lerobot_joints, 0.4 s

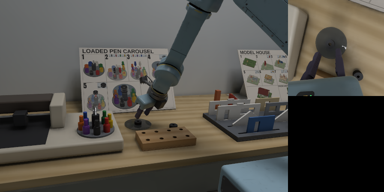R joints -31 43 -1 112 -31 -4 -149, 548 294 53, 40 26 -88, 54 -84 -1, 40. Torso joints 513. Camera -221 527 358, 92 -27 -29, -27 -96 4
{"j1.pos": -31.3, "j2.pos": 42.8, "j3.pos": -0.9, "j4.pos": 111.6, "j5.pos": -30.6, "j6.pos": -3.9, "j7.pos": -148.8, "grip.pos": 56, "t1.pos": 513.4}

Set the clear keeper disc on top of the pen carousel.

{"j1.pos": -32.9, "j2.pos": 47.8, "j3.pos": -3.0, "j4.pos": 108.1, "j5.pos": -29.7, "j6.pos": -6.3, "j7.pos": -147.6, "grip.pos": 56, "t1.pos": 513.4}
